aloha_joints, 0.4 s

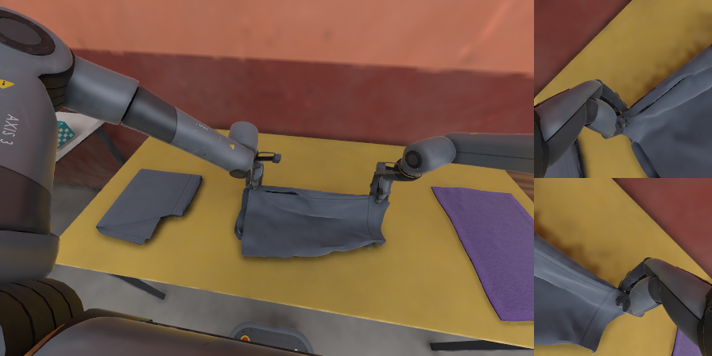R joints 96 74 -122 89 -77 41 -154, 552 -287 299, -35 -1 -94, 94 1 -35, 1, tips 17 40 122, 24 57 124, 6 58 124, -13 53 121. L joints 107 53 -126 113 78 -41 85, 539 114 302, -36 0 -93, -93 0 36, 0, tips 18 -45 120, 25 -60 124, 6 -61 124, -13 -57 121. Torso joints 686. Base. Head 9 49. Camera 128 12 827, 65 10 -75, 15 -99 0
[1.867, 0.920, -2.198, 1.976, 1.358, -0.719, 1.475, 0.00, 0.018, -0.045, 0.120, 0.025, -0.060, 0.124, 0.006, -0.061, 0.124, -0.013, -0.057, 0.121, 1.671, 1.291, -2.129, 1.549, -1.342, 0.707, -2.680, 0.01, 0.017, 0.040, 0.122, 0.024, 0.057, 0.124, 0.006, 0.058, 0.124, -0.013, 0.053, 0.121, 0.686, 0.000, 0.000, 0.000, 0.151, 0.850]

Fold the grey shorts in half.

[1.776, 0.833, -2.207, 1.823, 1.257, -0.651, 1.522, 0.00, 0.021, -0.062, 0.112, 0.024, -0.045, 0.118, 0.006, -0.054, 0.121, -0.014, -0.057, 0.121, 1.573, 1.177, -2.098, 1.395, -1.334, 0.614, -2.700, 0.00, 0.020, 0.064, 0.111, 0.023, 0.041, 0.117, 0.006, 0.050, 0.120, -0.013, 0.053, 0.121, 0.687, 0.000, 0.000, 0.000, 0.153, 0.849]
